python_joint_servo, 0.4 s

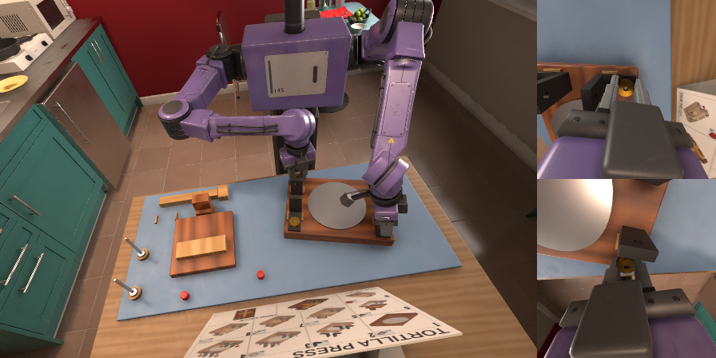R joints 85 25 92 110 50 111 -147, 403 -13 74, -1 0 -100, 27 -96 0, 27. L joints 131 -2 12 81 -12 -61 119, 590 211 78, 7 24 -97, 97 -24 1, 29. Torso joints 768. Base. Camera 950 -42 709, -65 -8 -76, -1 100 -9
right.servo_j([1.482, 0.443, 1.597, 1.922, 0.869, 1.933, -2.562])
right.gripper.move(0.027)
left.servo_j([2.281, -0.035, 0.205, 1.413, -0.207, -1.060, 2.085])
left.gripper.move(0.029)
torso.move(0.768)
base.move(0.000, 0.000, 0.000)

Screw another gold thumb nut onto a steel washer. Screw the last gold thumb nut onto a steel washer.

right.servo_j([1.469, 0.444, 1.608, 1.923, 0.854, 1.947, -2.465])
right.gripper.move(0.000)
left.gripper.move(0.000)
